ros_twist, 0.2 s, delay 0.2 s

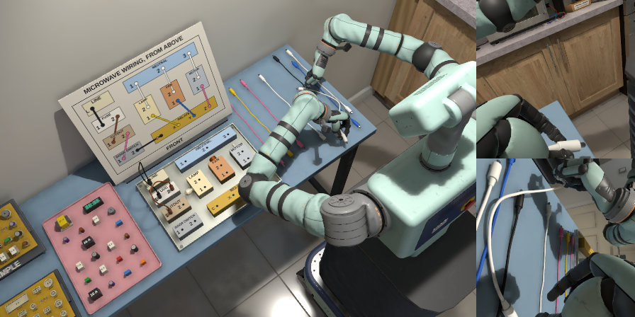R 564 -82 63, 35 35 -87, -69 72 1, 9, tips 13 24 104, 13 54 105, 5 37 62. L 336 -43 45, -42 0 -91, -1 100 0, 1, tips 12 -29 104, 14 -48 105, 6 -38 52. Base. Camera -118 599 1289, 42 -23 -88, -58 -81 -6

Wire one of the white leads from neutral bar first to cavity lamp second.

right_twist: {linear: {x: 0.000, y: -0.003, z: -0.005}, angular: {x: 0.00, y: 0.00, z: 0.00}}
right_gripper: {position: 0.009}
right_thumb: {thumb_x: 0.000, thumb_y: 0.000, thumb_z: 0.000}
right_index: {index_x: 0.000, index_y: 0.000, index_z: 0.000}
right_middle: {middle_x: 0.000, middle_y: 0.000, middle_z: 0.000}
left_twist: {linear: {x: 0.001, y: 0.002, z: 0.000}, angular: {x: 0.00, y: 0.00, z: 0.00}}
left_gripper: {position: 0.000}
left_thumb: {thumb_x: 0.000, thumb_y: 0.000, thumb_z: 0.000}
left_index: {index_x: 0.000, index_y: 0.000, index_z: 0.000}
left_middle: {middle_x: 0.000, middle_y: 0.000, middle_z: 0.000}
cmd_vel: {linear: {x: 0.000, y: 0.000}, angular: {z: 0.00}}
